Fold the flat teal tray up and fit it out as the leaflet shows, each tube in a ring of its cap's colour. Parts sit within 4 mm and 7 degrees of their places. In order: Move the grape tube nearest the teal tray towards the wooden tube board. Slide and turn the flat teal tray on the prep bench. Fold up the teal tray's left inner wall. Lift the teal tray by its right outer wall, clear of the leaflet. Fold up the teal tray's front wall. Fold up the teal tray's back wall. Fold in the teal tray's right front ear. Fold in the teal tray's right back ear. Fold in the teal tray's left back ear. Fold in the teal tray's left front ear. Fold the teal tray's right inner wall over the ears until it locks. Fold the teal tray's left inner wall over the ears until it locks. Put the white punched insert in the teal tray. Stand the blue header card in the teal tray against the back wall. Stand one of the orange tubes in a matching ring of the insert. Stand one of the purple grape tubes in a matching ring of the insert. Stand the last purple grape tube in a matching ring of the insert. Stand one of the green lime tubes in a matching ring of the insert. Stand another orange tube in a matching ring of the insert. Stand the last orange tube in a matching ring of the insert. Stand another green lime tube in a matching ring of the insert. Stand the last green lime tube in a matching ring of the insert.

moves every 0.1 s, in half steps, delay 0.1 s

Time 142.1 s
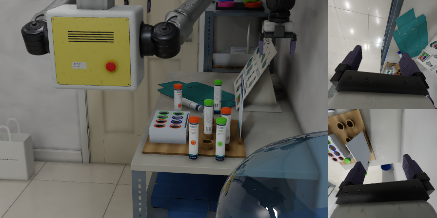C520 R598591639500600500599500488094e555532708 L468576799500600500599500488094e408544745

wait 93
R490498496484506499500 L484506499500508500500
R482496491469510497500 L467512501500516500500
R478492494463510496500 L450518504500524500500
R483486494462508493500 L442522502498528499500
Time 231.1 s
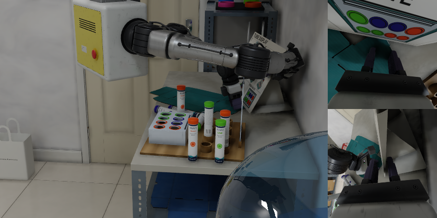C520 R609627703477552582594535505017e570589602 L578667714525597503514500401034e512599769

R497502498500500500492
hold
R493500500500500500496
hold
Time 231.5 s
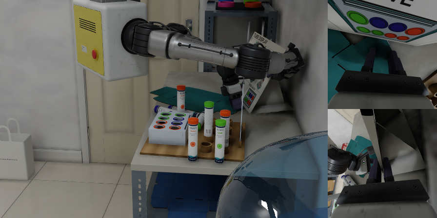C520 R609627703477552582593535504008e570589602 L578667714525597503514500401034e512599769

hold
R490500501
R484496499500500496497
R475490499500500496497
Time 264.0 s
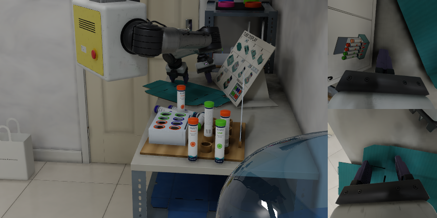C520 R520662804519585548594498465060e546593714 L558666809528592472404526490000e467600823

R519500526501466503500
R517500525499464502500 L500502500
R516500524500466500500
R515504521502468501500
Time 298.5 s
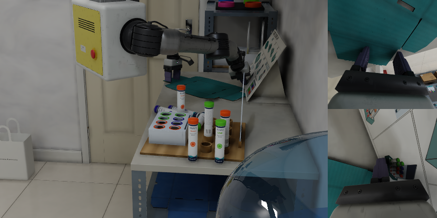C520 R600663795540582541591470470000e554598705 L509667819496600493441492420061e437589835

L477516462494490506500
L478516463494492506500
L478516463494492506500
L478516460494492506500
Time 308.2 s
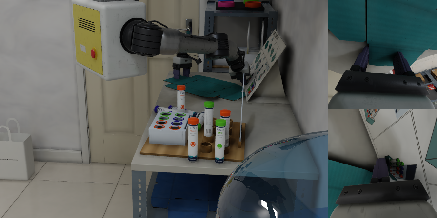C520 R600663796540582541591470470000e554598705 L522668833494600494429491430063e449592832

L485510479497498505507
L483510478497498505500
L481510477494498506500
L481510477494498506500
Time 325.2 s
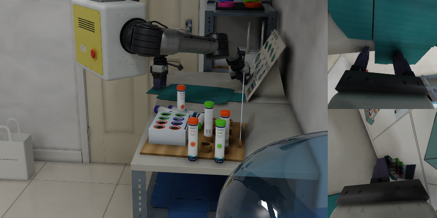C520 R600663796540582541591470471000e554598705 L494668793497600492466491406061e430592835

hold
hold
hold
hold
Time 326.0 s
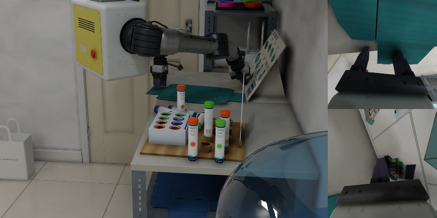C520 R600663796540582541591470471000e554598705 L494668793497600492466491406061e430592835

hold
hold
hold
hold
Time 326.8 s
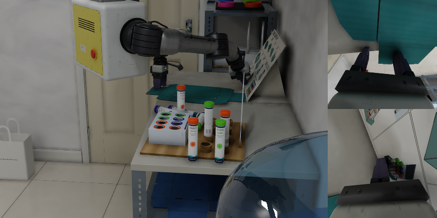C520 R600663796540582541591470471000e554598705 L494668793497600492466491406061e430592835

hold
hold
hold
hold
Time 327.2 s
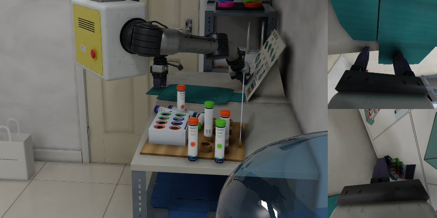C520 R600663796540582542591470471000e553598705 L494668793497600492466491406061e430592835

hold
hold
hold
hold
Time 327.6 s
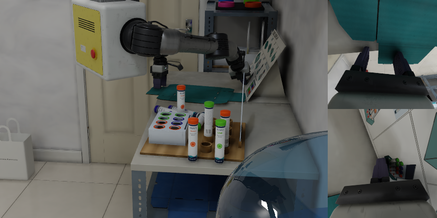C520 R600663796540582542591470471000e553598705 L494668793497600492466491406061e430592835

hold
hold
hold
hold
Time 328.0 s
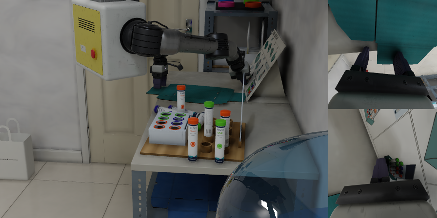C520 R600663796540582542591470471000e553598705 L494668793497600492466491406061e430592835

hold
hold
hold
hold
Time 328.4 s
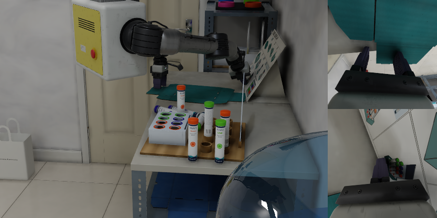C520 R600663796540581542591470471000e553598705 L494668793497600492466491406061e430592835

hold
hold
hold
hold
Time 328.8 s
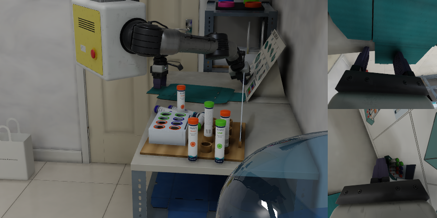C520 R600663796540581542591470471000e553598705 L494668793497600492466491406061e430592835

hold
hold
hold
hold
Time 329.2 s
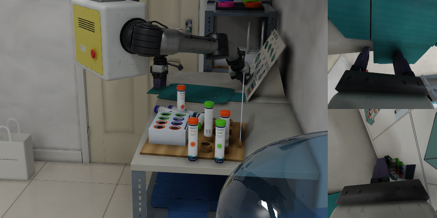C520 R600663796540581542591470471000e553598705 L494668793497600492466491406061e430592835

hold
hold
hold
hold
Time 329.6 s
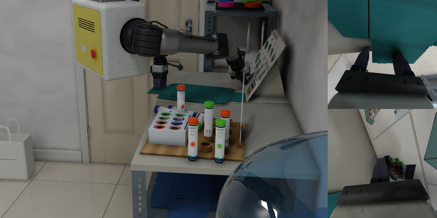C520 R600663796540581542591470471000e553598705 L494668793497600492466491406061e430592835

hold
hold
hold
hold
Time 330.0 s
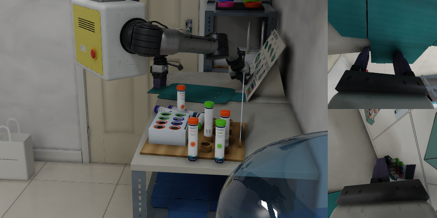C520 R600663796540581542591470471000e553598705 L494668793497600492466491406061e430592835

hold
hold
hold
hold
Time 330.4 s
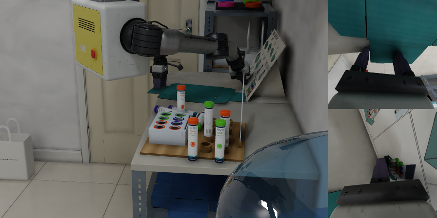C520 R600663796540581542591470471000e553598705 L494668793497600492466491406061e430592835

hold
L501510487494500501500
hold
hold
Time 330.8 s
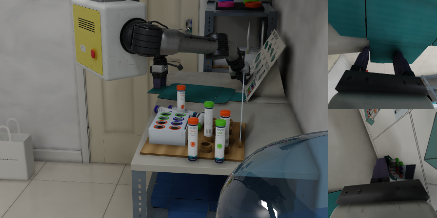C520 R600663796540581542591470471000e553598705 L494668793497600492466491406061e430592835

hold
hold
hold
hold
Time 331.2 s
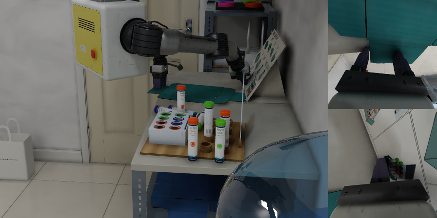C520 R600663796540581542591470471000e553598705 L494668793497600491466491406061e430592835

hold
hold
hold
hold
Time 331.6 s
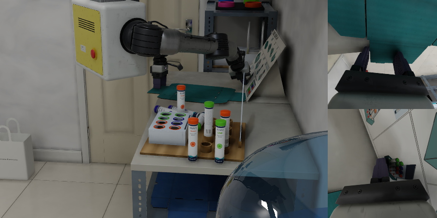C520 R600663796540581542591470471000e553598705 L494668793497600492466491406061e430592835

hold
hold
hold
hold
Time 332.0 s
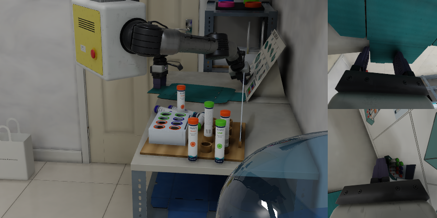C520 R600663796540581542591470471000e553598705 L494668793497600492466491406061e430592835

L507494488
L516480489
L542476486500500500500
L564484476504500498510
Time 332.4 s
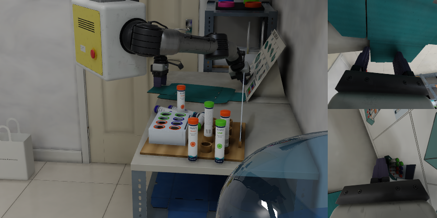C520 R600663796540581542591470471000e553598705 L496665792496599490466489407060e433592835

L582492471507498497500
L590498469508496498500
L594500466508496498500e595504476
L590502464508498495500e591502471
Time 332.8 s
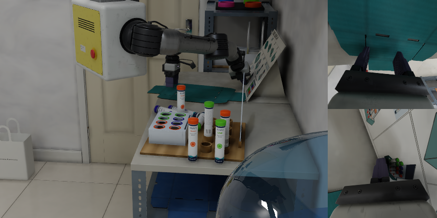C520 R600663796540581542591470471000e553598705 L513664785497600495468495405070e451593831

L579504471508498495490
L564508476
L550516484504498498500
L538520488
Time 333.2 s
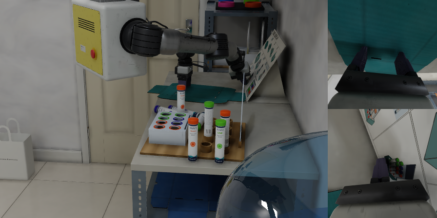C520 R600663796540581542591470471000e553598705 L526666780499600500469499405064e465595825

L521522492502500497500
L509522496
L501526498
L498530499
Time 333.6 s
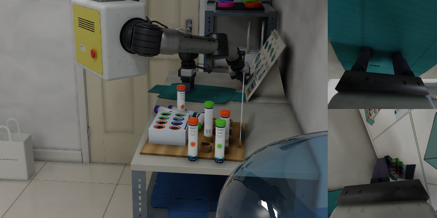C520 R600663796540581542591470471000e554598705 L528668780500600500469500405060e466596824

R508498495500500500500 L509500496
R508498495 L508500495500500500500
R510500495499500497500
hold
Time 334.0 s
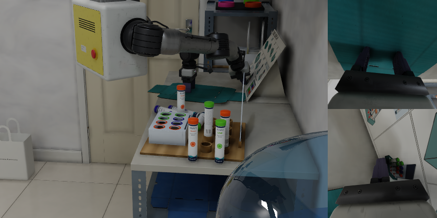C520 R600663796539582542591471471000e554598705 L529668779500600500469500405060e467596824

hold
hold
hold
hold
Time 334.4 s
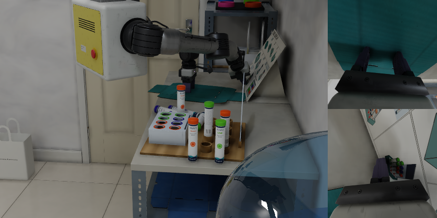C520 R600663796540581542591471471000e554598705 L529668779500600500469500405060e467596824

hold
hold
hold
hold
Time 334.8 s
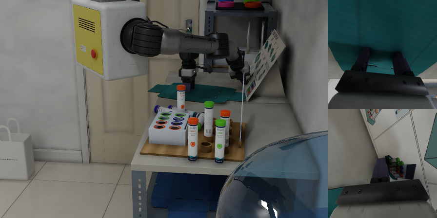C520 R600663796540581542591471471000e554598705 L529668779500600500469500405060e467596824

hold
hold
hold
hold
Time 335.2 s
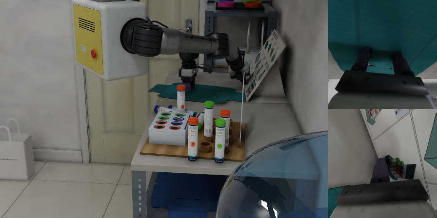C520 R600663796540582542591471471000e554598705 L529668779500600500469500405060e467596824

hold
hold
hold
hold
